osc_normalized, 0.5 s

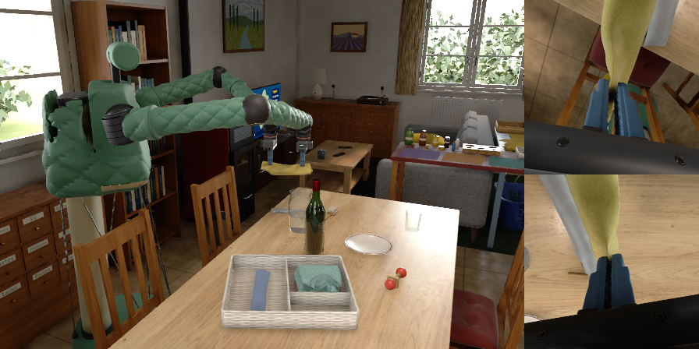R 897 -110 227, 1 0 -100, 46 89 0, 3. L 755 -38 227, 0 0 -100, -46 -89 0, 9. Base. Camera 171 -2037 811, 25 92 -30, 97 -26 0

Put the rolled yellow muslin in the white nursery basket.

[-0.457, 0.175, 0.342, -0.003, -0.013, -0.053, 0.92, -0.437, 0.210, 0.340, 0.003, 0.000, -0.066, 0.91, 0.000, 0.000, 0.000]
